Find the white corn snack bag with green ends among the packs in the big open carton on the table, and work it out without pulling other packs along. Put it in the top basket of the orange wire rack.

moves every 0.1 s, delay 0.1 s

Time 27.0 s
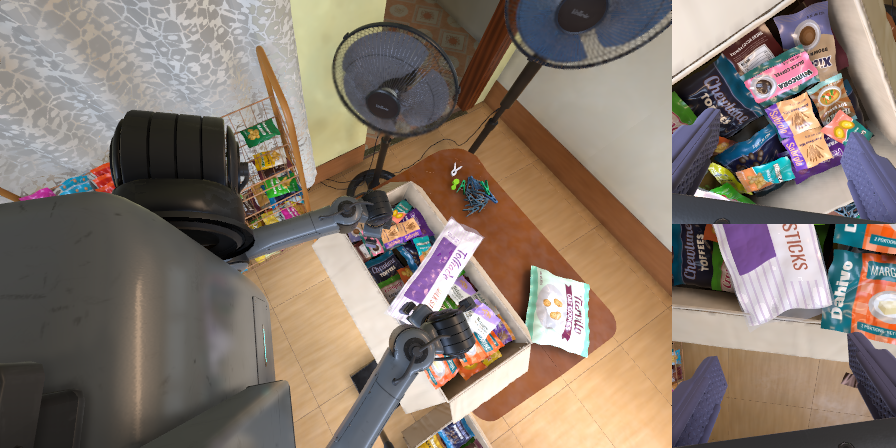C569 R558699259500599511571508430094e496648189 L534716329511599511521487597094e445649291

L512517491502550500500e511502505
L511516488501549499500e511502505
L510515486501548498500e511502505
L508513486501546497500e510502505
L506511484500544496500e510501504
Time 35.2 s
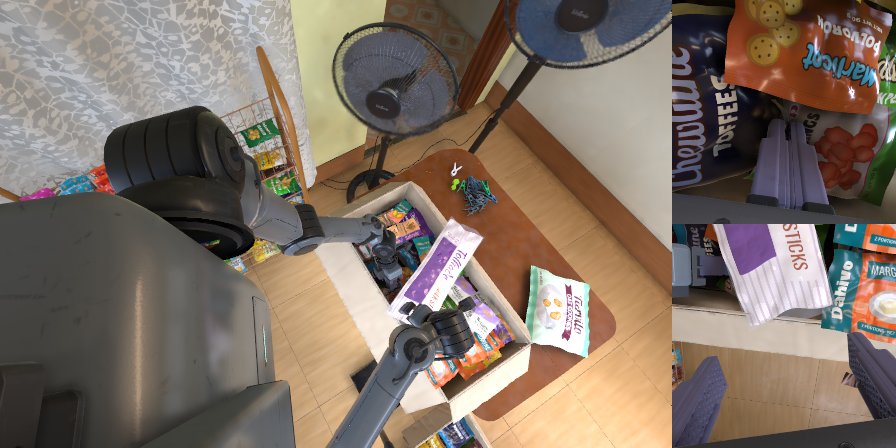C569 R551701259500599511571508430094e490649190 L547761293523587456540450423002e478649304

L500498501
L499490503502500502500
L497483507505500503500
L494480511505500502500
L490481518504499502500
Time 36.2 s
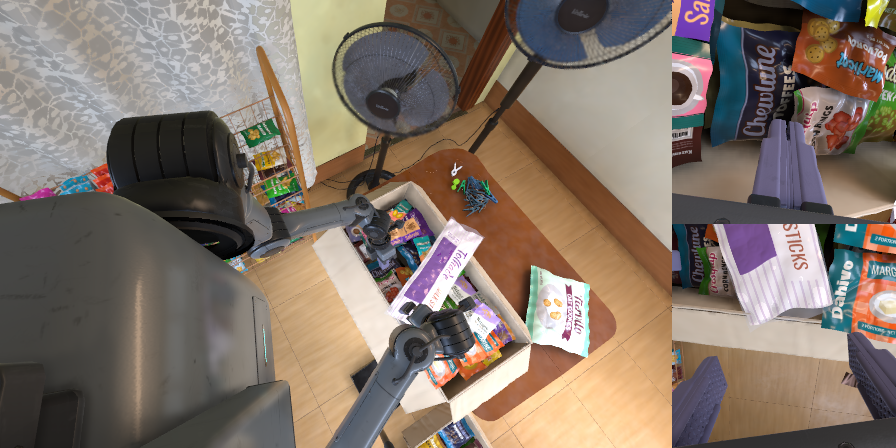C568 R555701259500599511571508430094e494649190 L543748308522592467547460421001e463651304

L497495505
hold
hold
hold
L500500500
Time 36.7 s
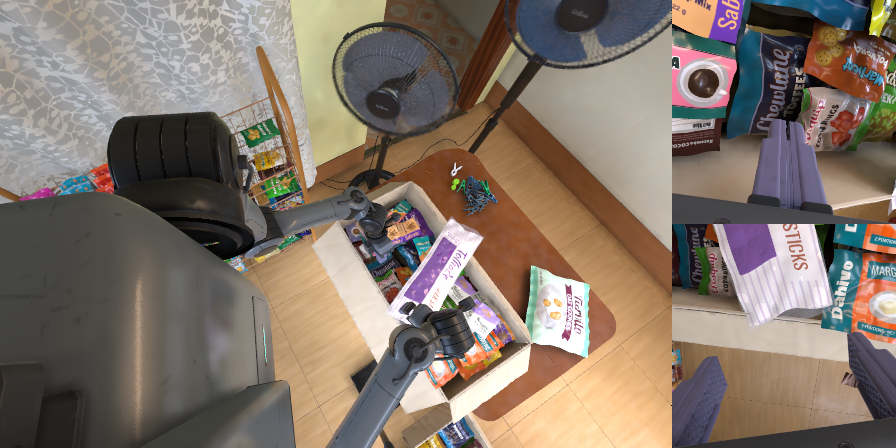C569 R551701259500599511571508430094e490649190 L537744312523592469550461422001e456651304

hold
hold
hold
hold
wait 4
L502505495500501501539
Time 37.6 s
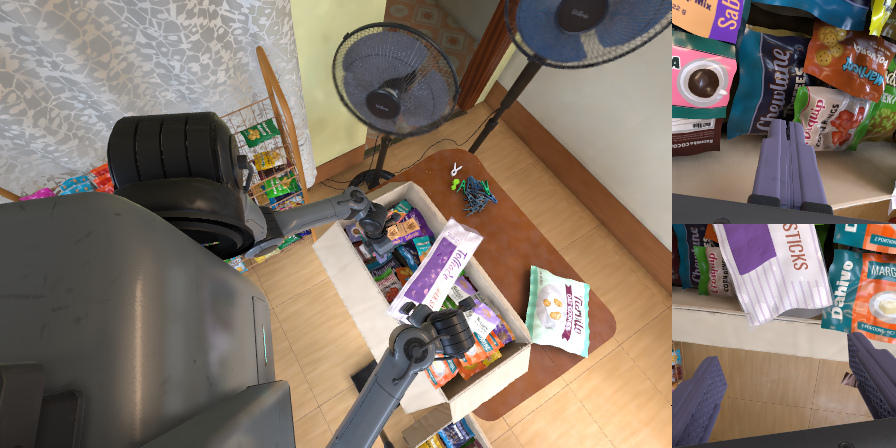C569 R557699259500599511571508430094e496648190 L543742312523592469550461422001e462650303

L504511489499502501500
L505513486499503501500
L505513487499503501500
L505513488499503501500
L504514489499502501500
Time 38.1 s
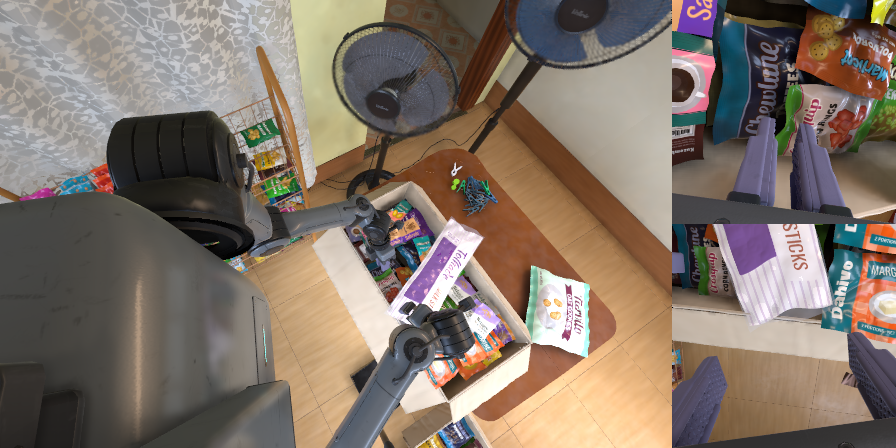C569 R551701259500599511571508430094e490649190 L539749307520592467547461421024e460651304

L504515490
L504515492500501500500
L503515493
L503515494
L503514494
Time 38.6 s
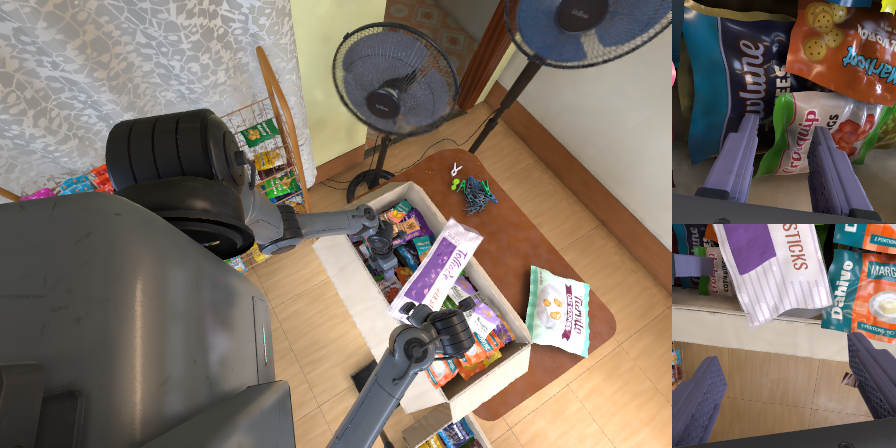C569 R551701259500599511571508430094e490649190 L541757302518592465545461420040e467651305

L503513495
L501508497
hold
hold
hold
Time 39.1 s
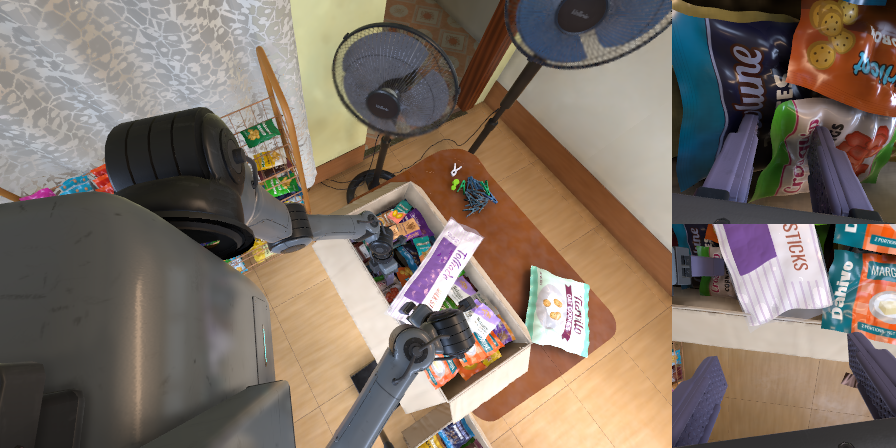C569 R557699259500599511571508430094e496648189 L549761300519592466545461420040e478649305

hold
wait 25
L500501499500500501495
hold
hold
hold
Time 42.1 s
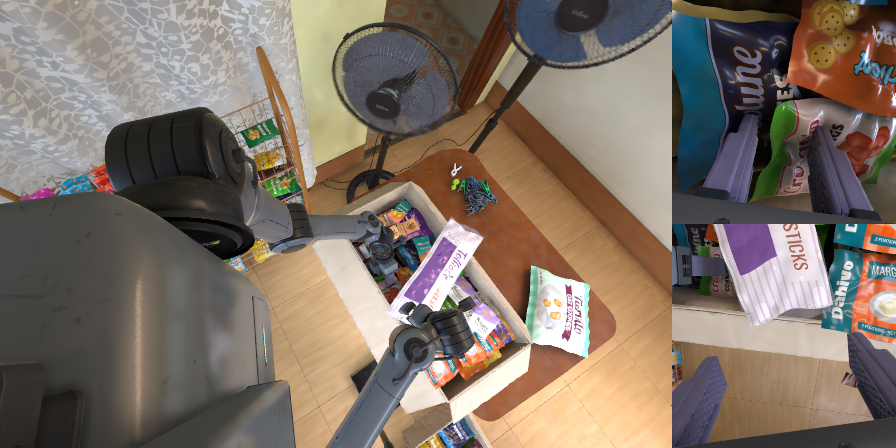C569 R557699259500599511571508430094e496648189 L549761300518592466546461420040e479649305

L500500499499500500495
L500500499
L500500499500500500495
hold
L500501499500500500495
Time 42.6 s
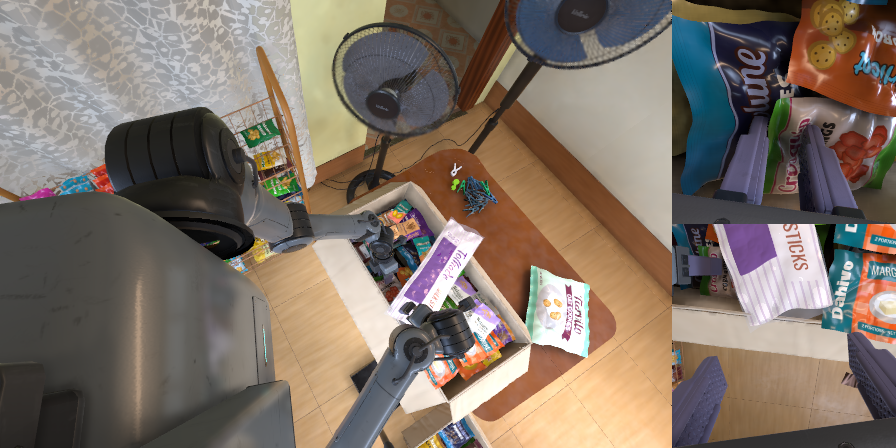C569 R557699259500599511571508430094e496648189 L549761300518592465546461420026e479648305

hold
L500501500500500500495
hold
L500500499500500500495
hold
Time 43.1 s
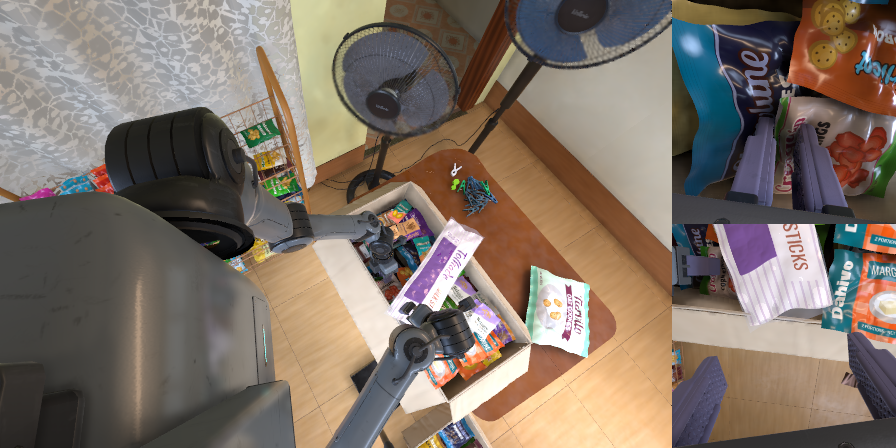C569 R557699259500599511571508430094e496648189 L548761300518592465546461420018e479648305

L500501499500500500495
hold
L500501500500500500497
hold
L500500500500500500497
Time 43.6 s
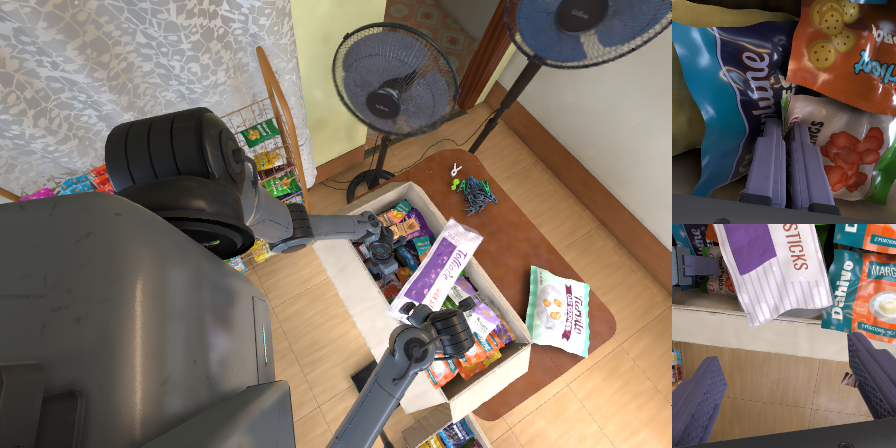C569 R557699259500599511571508430094e496648189 L549761300518592465546461420007e479649305

hold
hold
hold
hold
L499494502500500500504e492502496
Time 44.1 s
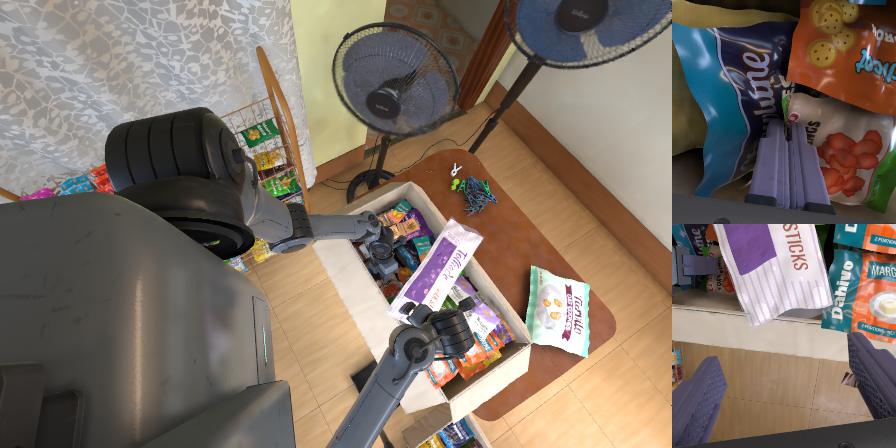C569 R557699259500599511571508430094e496648190 L549761300518592465546461420004e479649305

L498486504e485503495
L496483505
L497483508500500499500
L495483512501500499504
L493483515501499499500
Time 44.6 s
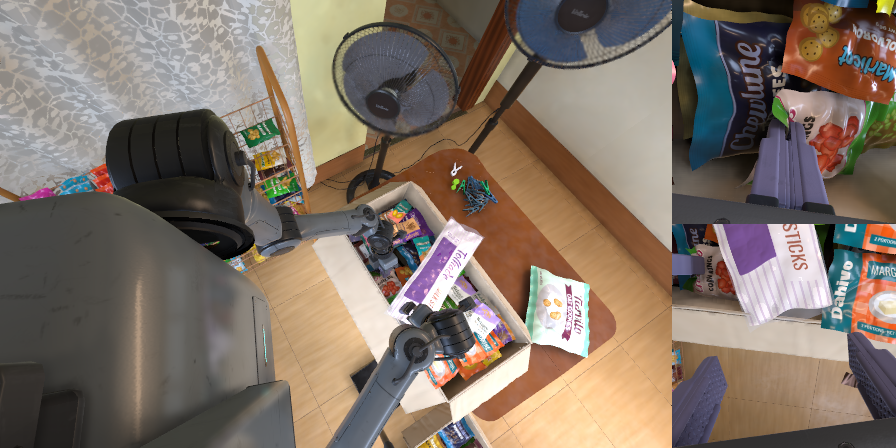C569 R551701259500599511571508430094e490649190 L541755303519592466546461420002e466651304

L493485515
L495488513500499499500
L498493507
hold
hold
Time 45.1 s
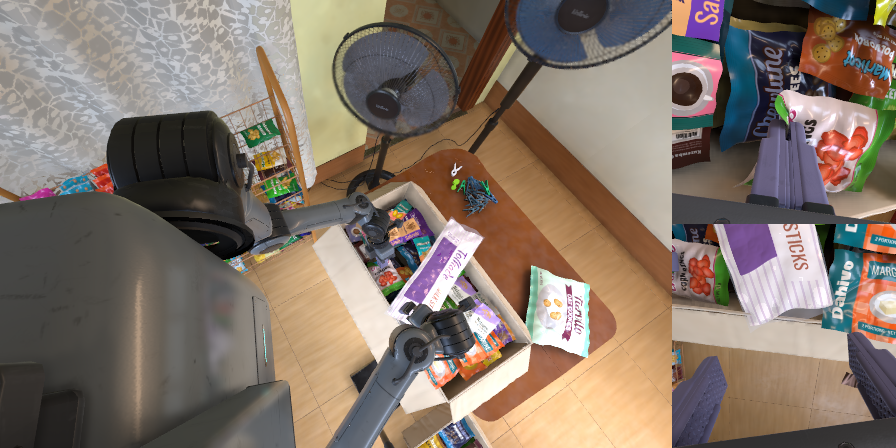C569 R557699259500599511571508430094e496648189 L544747309521592467547461421002e465650305

hold
hold
hold
hold
hold
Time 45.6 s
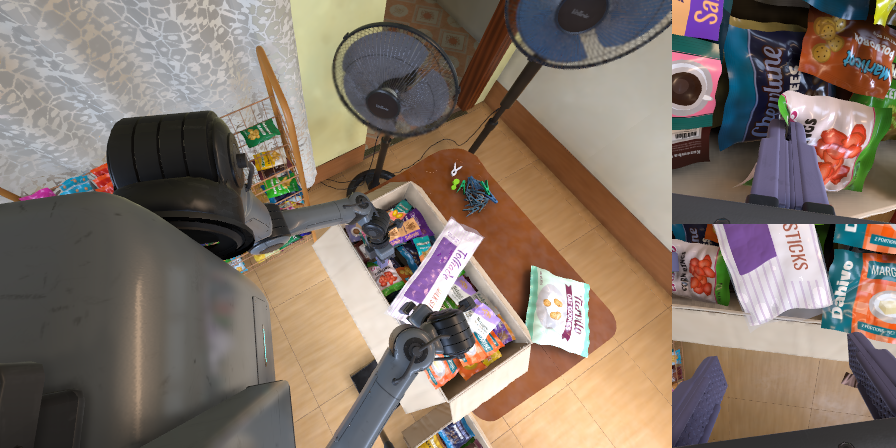C569 R557699259500599511571508430094e496648189 L545747309521592467547461421002e465650305

hold
hold
hold
hold
hold
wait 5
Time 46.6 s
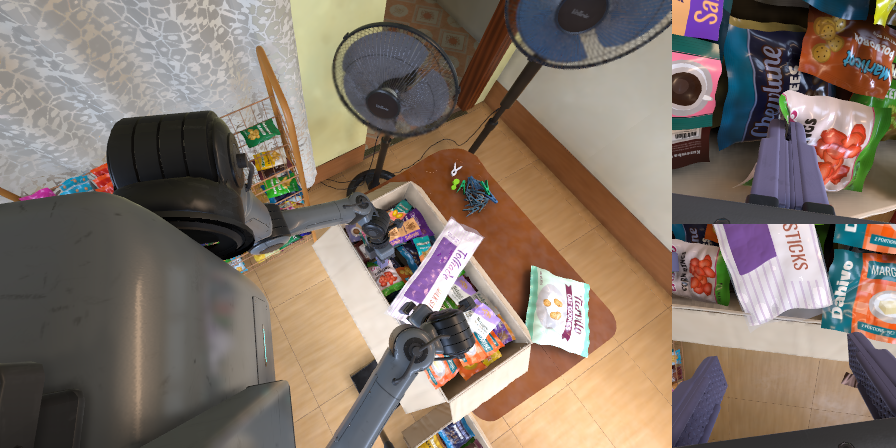C569 R557699259500599511571508430094e496648189 L545747309521592467547461421002e465650305

hold
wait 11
L495491509500498500500
L491481517500496499500e486500497
L489473522501495499500e482500494
L490466519503493499500e480500492
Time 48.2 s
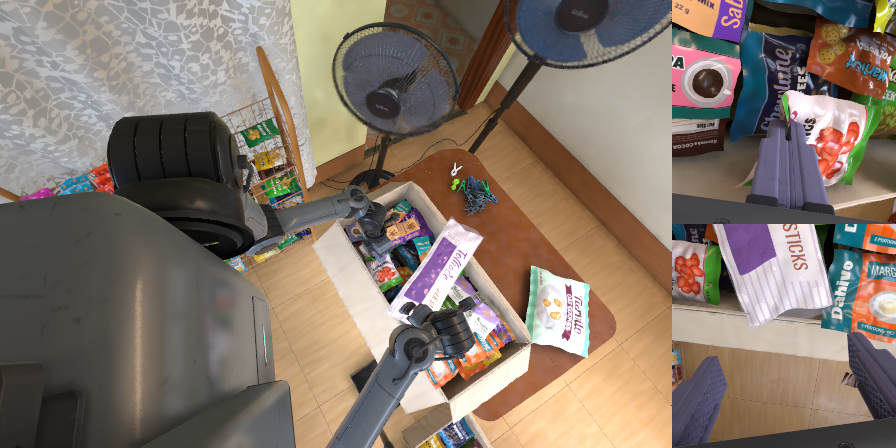C569 R551701259500599511571508430094e490649190 L536744313522592468549461422002e456651305

L491459517504490500500e478500486
L490454516504487500500e480499482
L485455518505484500500e481499480
L479459521505483500500e482498481
L472467524503482501500e483498484
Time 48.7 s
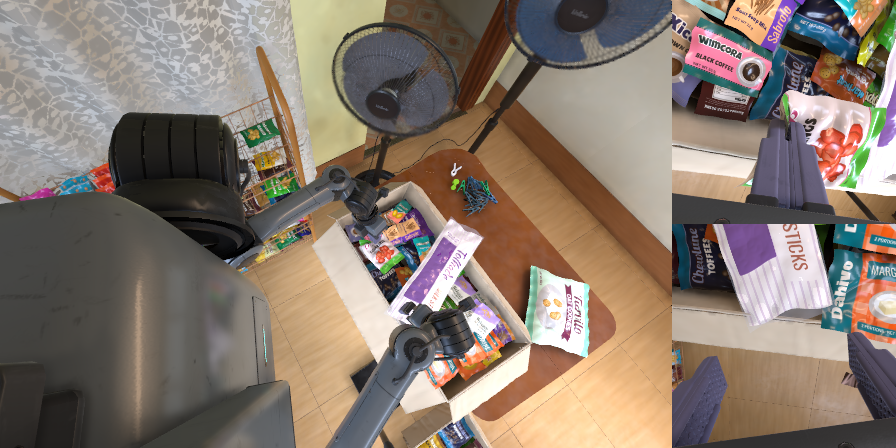C569 R551701259500599511571508430094e490649190 L529720324529594483567467433002e444651297

L468475528503482501500e482496490
L463480529503482501500e469492503
L460482528502482500500e456486515
L457485527502482500500e451480517
L455488525502482501500e458481505
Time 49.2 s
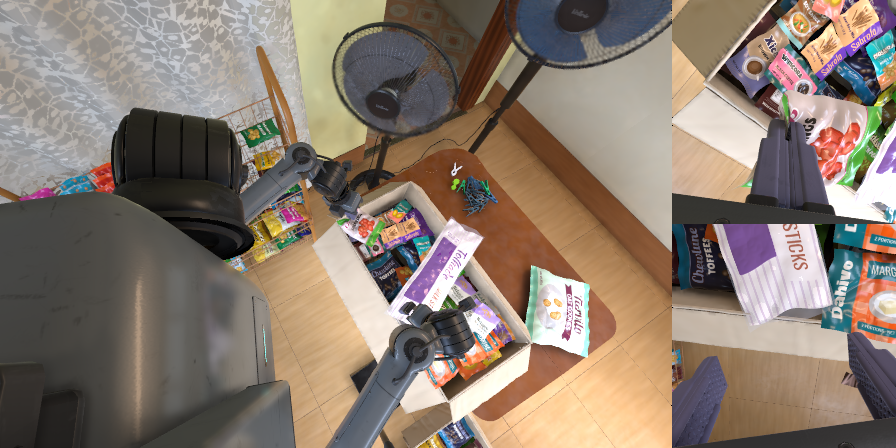C569 R551701259500599511571508430094e490649190 L509707339532595499586471458002e429647295

L453491522501483501500e468484490
L451493521501484501500e474486483
L450494521502485501500e476486481
L450495520502485501500e479486481
L451495521502484501500
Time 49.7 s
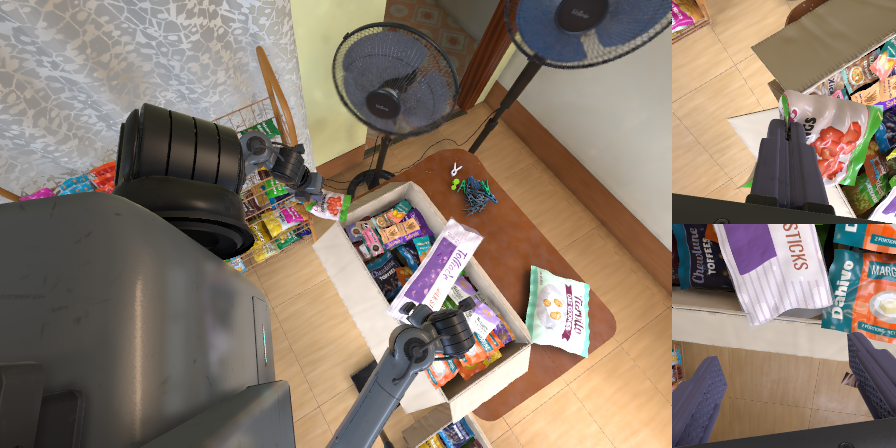C569 R557699259500599511571508430094e496648190 L488701351528595511595473486002e417636291

L452496524502484501500
L453496527502485500500
L454497529501485499500e490491497
L456498532501485499500e493494503
L459498535501486500500e494496510
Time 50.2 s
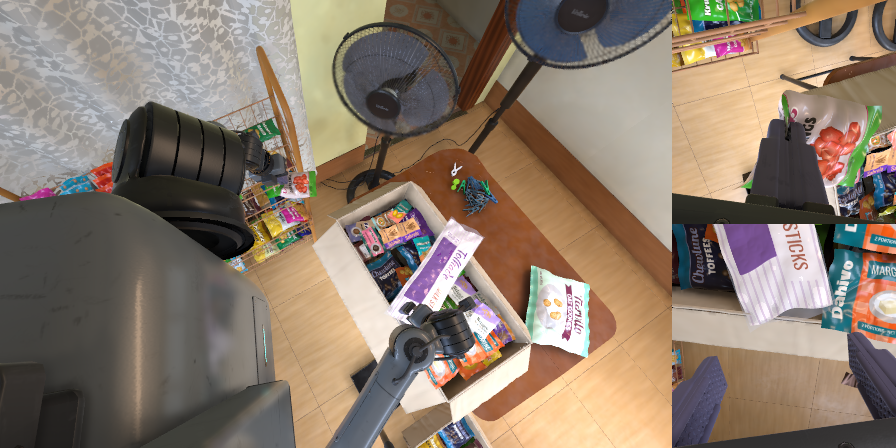C569 R557699259500599511571508430094e496648190 L462699365524595521595473514002e409629286

L461498539501487500500e495496517
L464499541500487499500e496496522
L466501541500487499500e498497525
L468503541500487499500e500498526
L470510538501489499500e502499524
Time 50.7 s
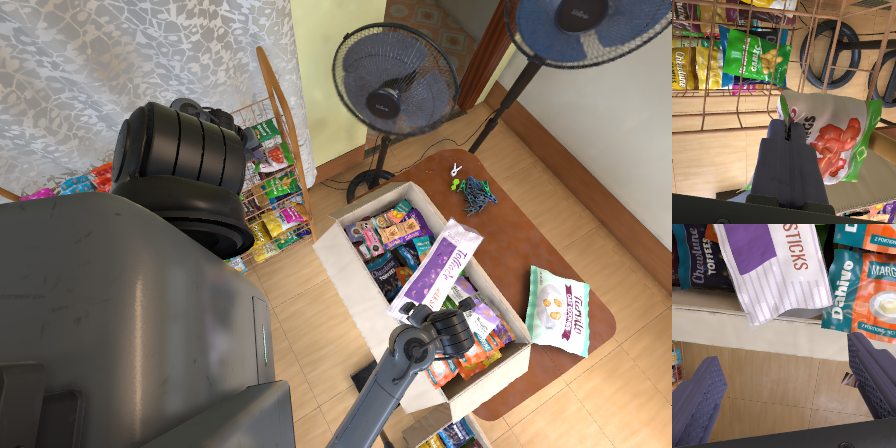C569 R557700259500599511571508430094e496648190 L441699387519594527588471537003e406627296

L474517534501491499500e505501521
L481525524501493499500
L488529516501495499500
L493532508501497499500
L498534503501498499500
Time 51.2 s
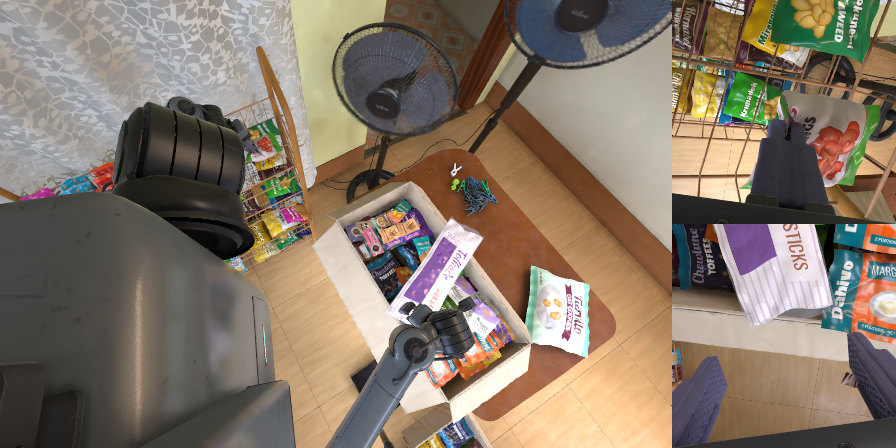C569 R557700259500599511571508430094e496648190 L430711401518594530581469549002e409628307

L499535501501499499500
L500534500
L499530501501500500500e512508506
L499525501501499499500
L500515499
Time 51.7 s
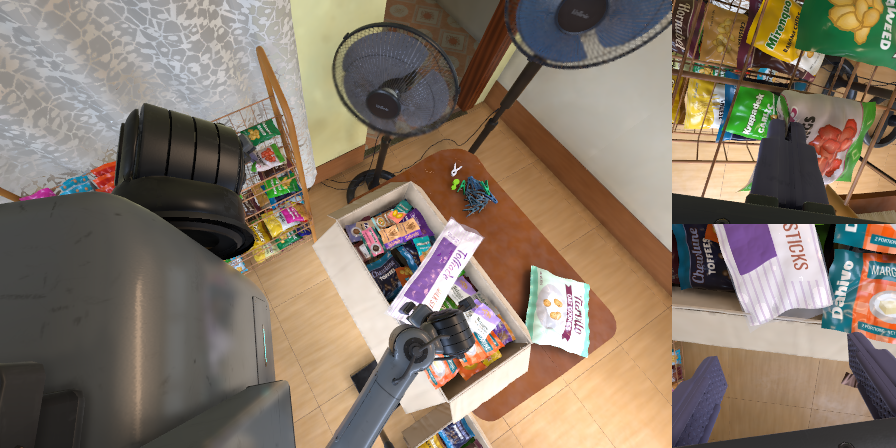C569 R557700259500599511571508430094e496648190 L430729402519593532580467550002e415632311

hold
hold
hold
L500500500500500500535
hold
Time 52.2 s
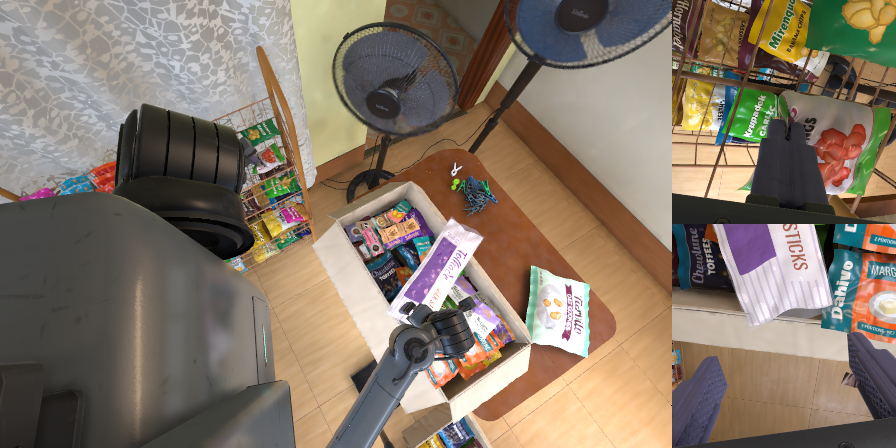C569 R558699259500599511571508430094e496648189 L430731402519593532580466550002e416633312

hold
hold
hold
hold
hold
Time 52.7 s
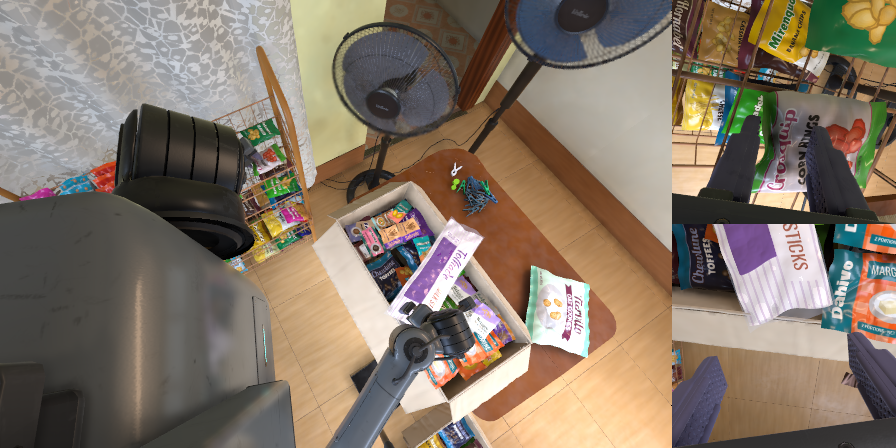C569 R557699259500599511571508430094e496648189 L430731402519593532580466550037e416633312

hold
L499495499500500500540
L498485497500500500540
L497476496500500500540
L498469495499500500540
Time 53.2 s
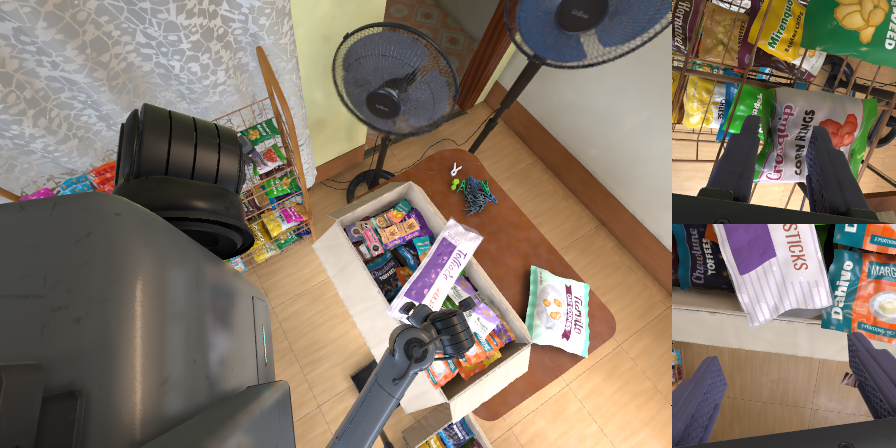C569 R551701259500599511571508430094e490649190 L423728401519593532580466550037e408633311

L499463496499500501540e489493489
L499460497499501501540e489493491
L501458497498501501534e489491497
L501457498497500501500e489490502
L502461499498500501500
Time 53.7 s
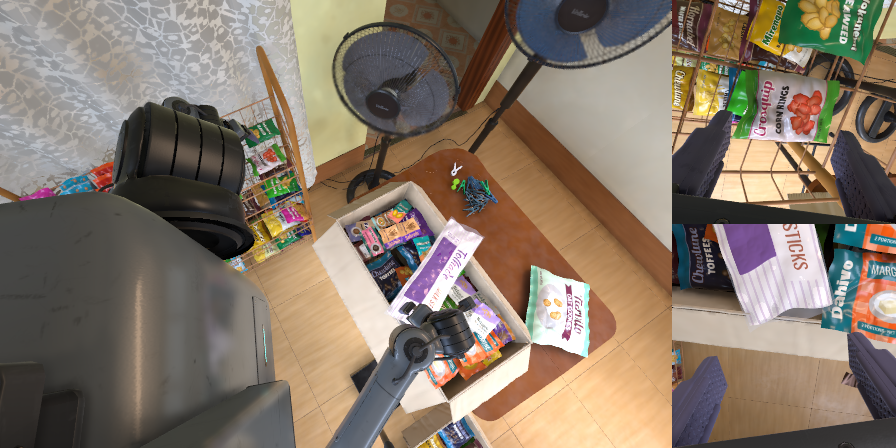C569 R551701259500599511571508430094e490649190 L423709399518594531581468550077e402629305

L502471499498501501500
L502482500
L501491501499500500500
hold
hold
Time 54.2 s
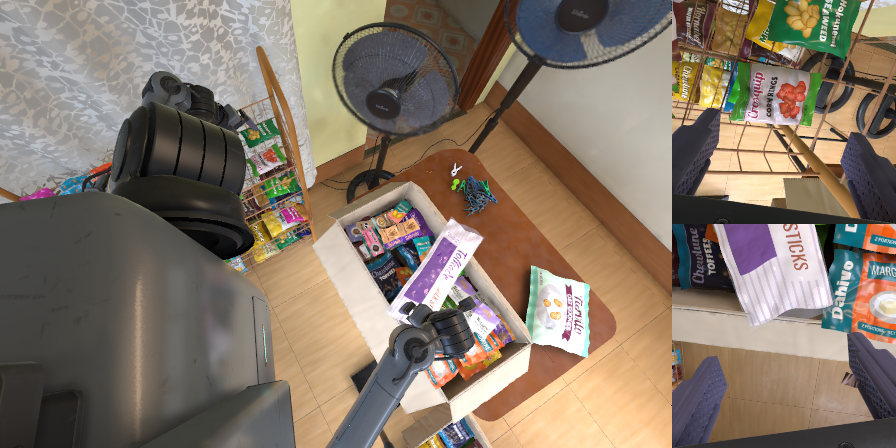C569 R557699259500599511571508430094e496648189 L429693399516595528581471551094e404624307

hold
hold
hold
hold
hold
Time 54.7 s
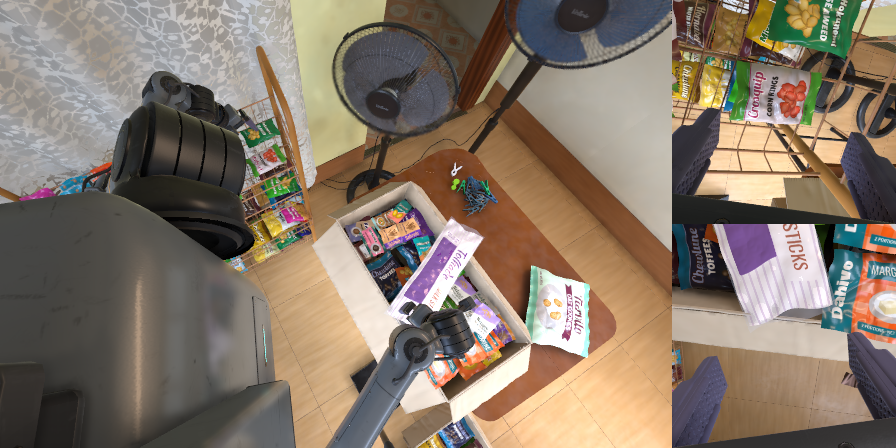C569 R557699259500599511571508430094e496648189 L429694399517595528581471551094e404624307

hold
hold
hold
hold
hold
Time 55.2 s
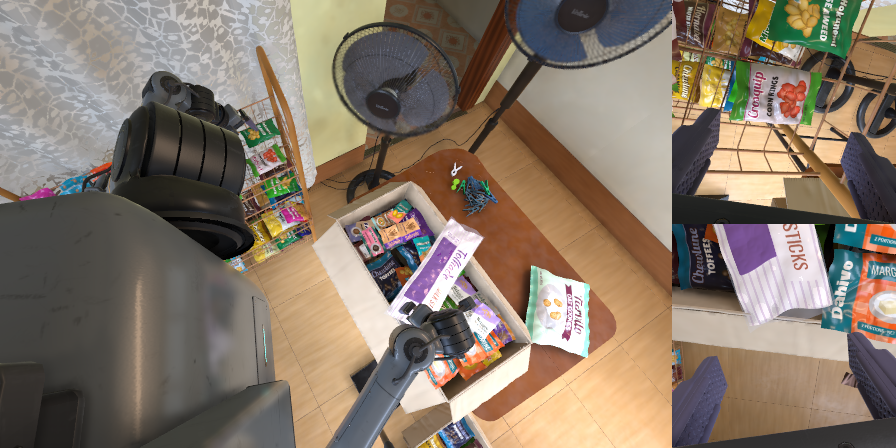C569 R557699259500599511571508430094e496648189 L429694399517595528581471551094e404624307

done
